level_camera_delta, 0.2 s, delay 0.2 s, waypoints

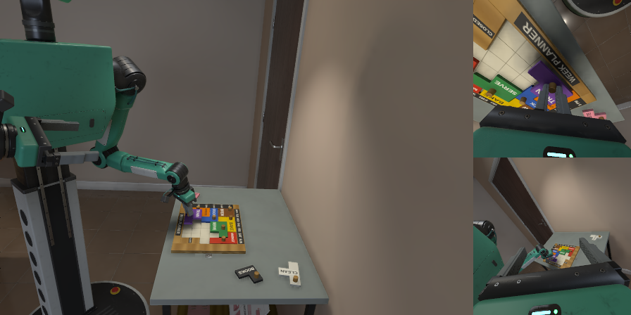R -323 208 586, 67 17 72, 66 30 -69, 110. L -160 674 1068, 21 96 20, -69 0 72, 15. Base. Camera 727, 3 36 93, 100 -7 0

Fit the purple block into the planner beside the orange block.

R500500500500500500500 L499505500501500498485 B500500500
